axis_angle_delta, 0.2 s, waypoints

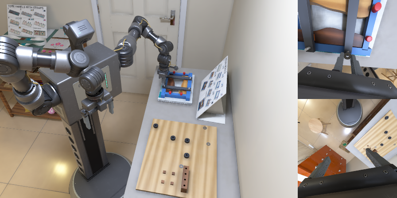R 364 -130 494, 0 0 -100, 0 100 0, 110. L 72 607 96, 1 1 -100, 45 -89 0, 22. Base. Camera 1041 -512 1282, -52 52 -67, 71 70 -1

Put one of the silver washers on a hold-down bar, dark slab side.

right position: 0.0 0.0 0.0
left position: 0.3 0.1 -0.6; rotation: 0.47 -0.87 -0.12 0.1; gripper: 1.2
base: 0.0 0.0 0.0
